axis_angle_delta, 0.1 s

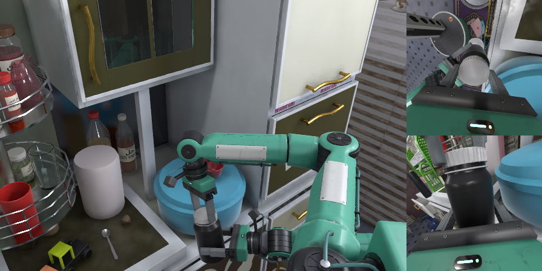R 420 452 61, 8 99 -16, 98 -10 -15, 79. L 436 464 157, -20 -19 -96, 74 61 -28, 67. Camera -328 385 898, 84 9 -53, 11 -99 0

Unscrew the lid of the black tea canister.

right position: -0.2 0.0 0.1; rotation: -0.37 0.91 0.17 0.3; gripper: 6.9
left position: 0.1 0.1 0.1; rotation: 0.19 0.15 0.97 26.8; gripper: 5.7
